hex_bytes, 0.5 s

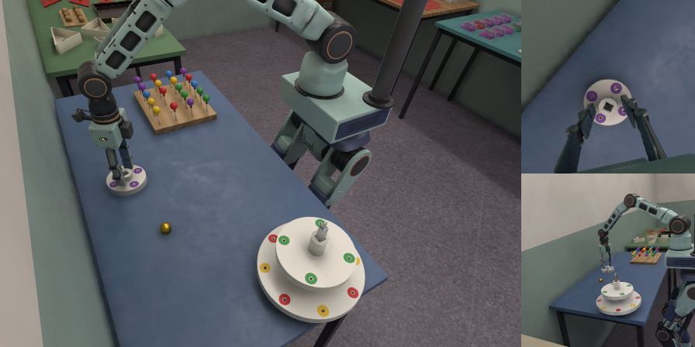R -343 654 647, 0 100 0, -2 0 100, 58. Base. Camera 701, 5 70 71, 100 -7 0

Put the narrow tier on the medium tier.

8017FD815800800800CBB800800800
